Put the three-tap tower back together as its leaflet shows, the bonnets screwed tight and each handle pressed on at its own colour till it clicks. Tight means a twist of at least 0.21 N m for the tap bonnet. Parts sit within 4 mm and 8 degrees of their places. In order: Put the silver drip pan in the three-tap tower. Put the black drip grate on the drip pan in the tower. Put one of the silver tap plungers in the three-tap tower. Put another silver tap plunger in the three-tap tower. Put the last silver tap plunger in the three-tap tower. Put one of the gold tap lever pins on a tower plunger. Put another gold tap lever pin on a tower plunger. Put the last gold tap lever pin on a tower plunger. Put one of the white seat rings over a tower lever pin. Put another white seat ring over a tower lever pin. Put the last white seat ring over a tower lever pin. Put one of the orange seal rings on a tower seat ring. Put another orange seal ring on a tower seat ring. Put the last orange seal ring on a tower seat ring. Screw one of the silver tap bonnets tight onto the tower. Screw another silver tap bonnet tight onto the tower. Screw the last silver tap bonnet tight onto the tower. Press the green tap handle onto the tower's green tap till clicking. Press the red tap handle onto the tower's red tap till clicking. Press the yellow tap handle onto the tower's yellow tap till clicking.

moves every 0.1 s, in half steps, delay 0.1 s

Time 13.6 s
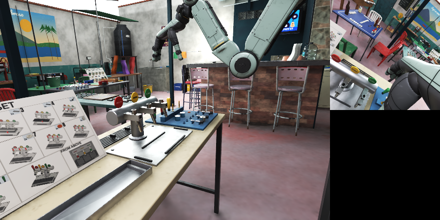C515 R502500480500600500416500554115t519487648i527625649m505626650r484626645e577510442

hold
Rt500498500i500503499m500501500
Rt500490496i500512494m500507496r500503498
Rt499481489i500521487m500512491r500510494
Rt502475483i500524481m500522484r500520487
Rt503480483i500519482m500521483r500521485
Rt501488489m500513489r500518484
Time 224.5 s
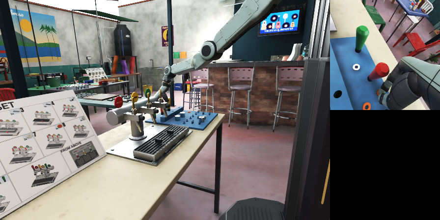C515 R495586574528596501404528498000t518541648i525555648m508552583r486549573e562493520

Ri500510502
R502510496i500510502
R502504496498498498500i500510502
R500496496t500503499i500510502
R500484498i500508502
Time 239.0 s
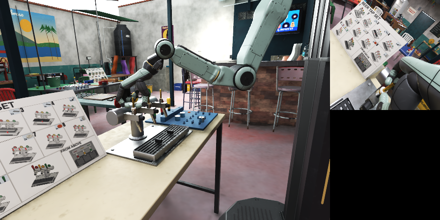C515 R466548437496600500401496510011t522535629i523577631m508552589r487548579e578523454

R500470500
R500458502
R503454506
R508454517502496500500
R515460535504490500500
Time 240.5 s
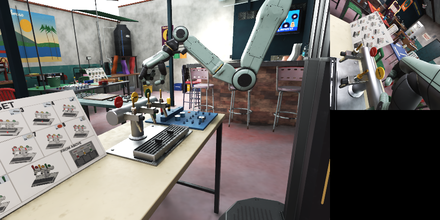C515 R485532481488598515405493470010t522536629i523576631m508552589r487548580e587527469

R537544589513472507500
R537544589513470507500
R539544589513470507500
R537544591513472507500
R537546591513472507500
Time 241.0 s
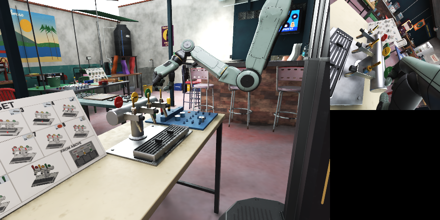C515 R494542503477595521416491446010t522536629i523576631m508552589r487548580e596528474

R537544589513470507500
R537544589513470507500
R533546587513472507500
R520550582511478505500
R503554572508482503500
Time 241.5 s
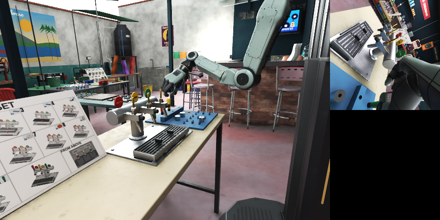C515 R504555530462590522437493422010t522536629i523576631m508552589r487548580e597527483

R478558560506490499500
R459562548
R449564537502504496500
R450562527500506496500
R464556518
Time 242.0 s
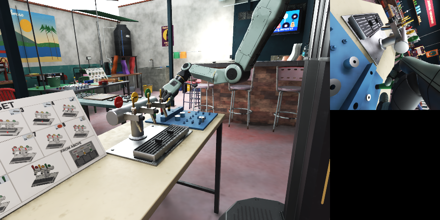C515 R497572546460589522444495417010t522536629i523576631m508552589r487548580e588521495

R479548510
R490538503
R496528498
R498516498
hold
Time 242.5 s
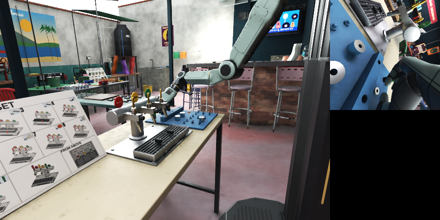C515 R492585549461589522443495418010t522536629i523576631m508552589r487548580e583517500

R500500500
hold
hold
R500504500
R500508498500502500500
R498510498
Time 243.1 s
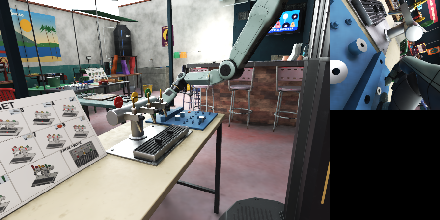C515 R492586549461589523442496419010t522536629i523576631m508552589r487548580e583517500

R500512498
R500512500
R500510500
R500510500
R500512500
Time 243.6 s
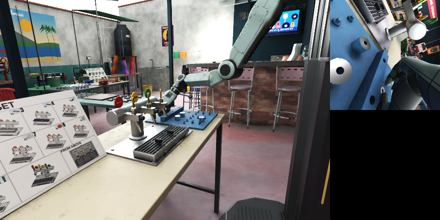C515 R491589549461589523442495419010t522536629i523576631m508552589r487548580e583517500

R500510500
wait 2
Ri500499500
Rt500504500i500495500
hold
Ri501495500
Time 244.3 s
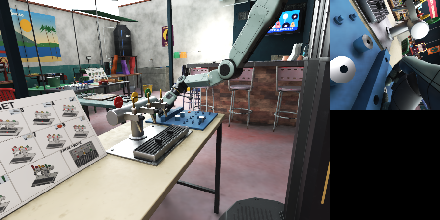C515 R491591549461589523442496419008t522537629i524575631m508552589r487548580e582517501

Rt501502500i501495500
Rt500497500i500499500
Rt500500498i500498498m500500499r500500499
Rt500502498i500497498m500500496r500500496
Rt501504499i501496499
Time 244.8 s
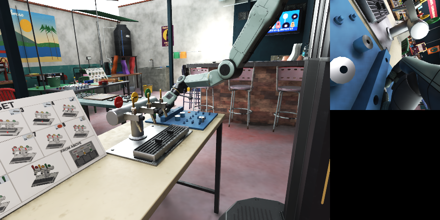C515 R491591549461589523442495419004t522538629i524570630m508552589r487548579e582517501

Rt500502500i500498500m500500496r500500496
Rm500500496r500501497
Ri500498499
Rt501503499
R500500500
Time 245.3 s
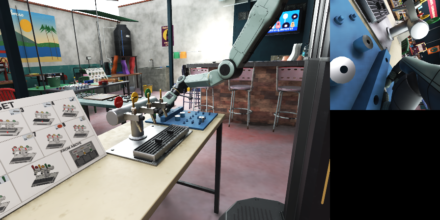C515 R491591549461589523442495419004t522538629i524569631m508553582r486549573e582517501

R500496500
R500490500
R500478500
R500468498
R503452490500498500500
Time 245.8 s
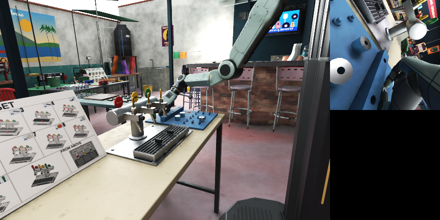C515 R491588549461589523442496419004t522538629i524569631m508553582r486549573e583517500

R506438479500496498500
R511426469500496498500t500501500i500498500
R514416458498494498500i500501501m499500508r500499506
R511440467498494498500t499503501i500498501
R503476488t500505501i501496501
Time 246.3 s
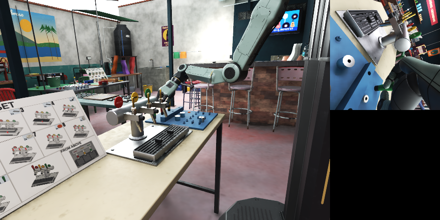C515 R494570542461590522444496417000t523541628i525567630m508552584r487549575e587521494

Rt500505500r500500502
Rt500505500i500496500
R499508506500502498500t500497500i499506500
R496522519498508496500t500492500i498511499
R493538529495510494500t500490499i498512499
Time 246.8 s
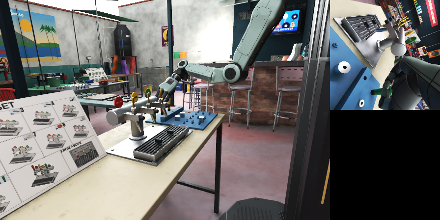C515 R494568541462590521445496417000t522546629i525565631m508552590r487548580e587521494

R489548531495510494500t500493500i499507500
R490550525496508496500t500497500
R493548515498506498500
R497542506
R498532500
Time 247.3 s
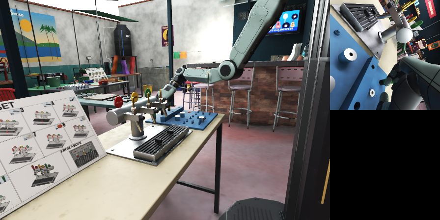C515 R492581548468593520438495422009t522536629i524576631m507553590r487548580e583518500

R500520500
hold
hold
hold
R502500498
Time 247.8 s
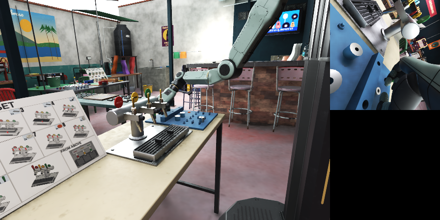C515 R492585548467592520438495422009t522536629i524576631m507553590r487548580e582517500

R502506498
R502510498
R500510498
R500510498
R500510500
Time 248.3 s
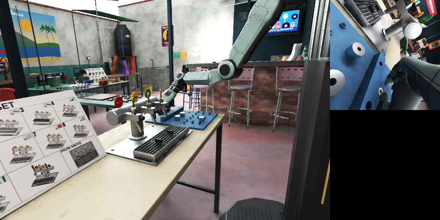C515 R492587547468592520438495422009t522536629i524576631m507553590r487548580e582517500

R500512500
R500512500
R500510500
R500508500
hold
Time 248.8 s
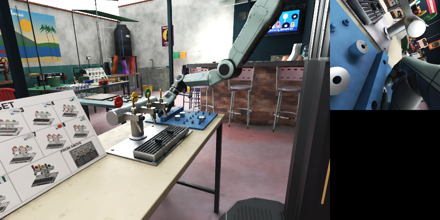C515 R492590547468592520438495422009t522536629i524576631m507553590r487548580e582517501

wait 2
Rt500501500i500499500
Rt500504500i500495500
Rt500505500
Ri501495500
Ri501495500
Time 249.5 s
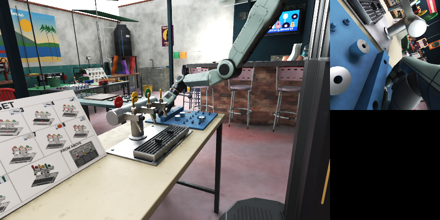C515 R492591547468592520438495422003t522540629i524572631m508552590r487548580e582517501

Rt500498499i500498499
Rt500501498i500497498m500500497r500500497
Rt501502498m501500496r500500496
Rt501505499i501497499
Rm500500496r500500496
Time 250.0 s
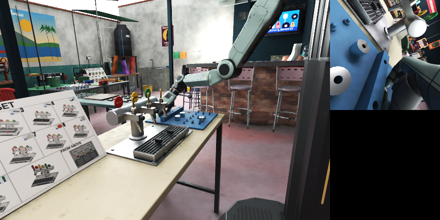C515 R492591547468592520438495422004t522539628i524570631m508553586r487548577e582517501

Rm500500496
Ri500496498m500500496r500500497
Rt500503498m500500496r500501497
hold
Rt501504498m500501497r500501498
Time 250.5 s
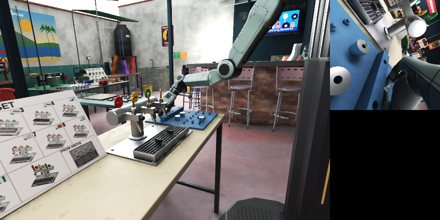C515 R492591547468592520438495422003t522539629i524571631m508553580r487549572e582517501

R500498500
R500494500r500501498
R500484500
R500472500
R500460498
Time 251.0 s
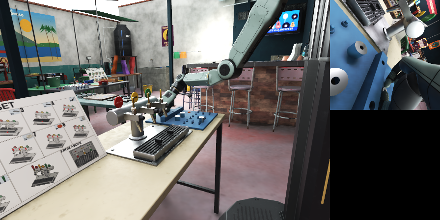C515 R492588547467592520438495422004t522539629i524570631m508554578r486551569e582517500

R501444492
R501426488
R500410482500500498500t500502500i500498500
R502402476t499498502i499501502m500499507r500498506
R500430484t499501502i500498502m500499512r500498511
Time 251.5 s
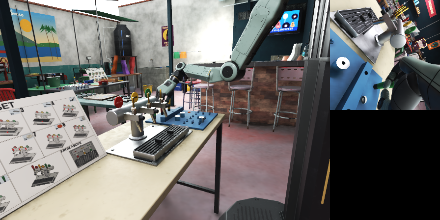C515 R492569544468592521438496422000t523543627i525566629m508553578r487550569e584519497

R499474494t500504501i501496501
Rt500505500i501495500
Rt500505500
R500498500t500502501i499501502
Rt500493509i497514513
